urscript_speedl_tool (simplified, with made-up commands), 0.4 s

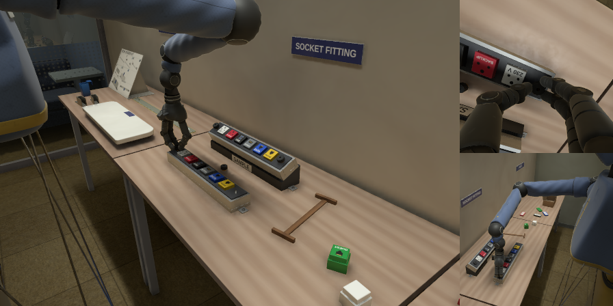R -229 542 1228, 0 100 0, -81 0 58, 13, tips 0 -18 176, 15 16 178, -15 19 178. Base. Camera 1396, -2 43 90, 100 4 0

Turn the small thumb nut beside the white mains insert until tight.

speedl(in_tool([0.003, 0.002, 0.000, 0.00, -0.01, 1.81]), a=5)
rq_move(255)
set_thumb([0.000, 0.000, 0.000])
set_index([0.000, 0.000, 0.000])
set_middle([0.000, 0.000, 0.000])
set_base([0.000, 0.000, 0.000])
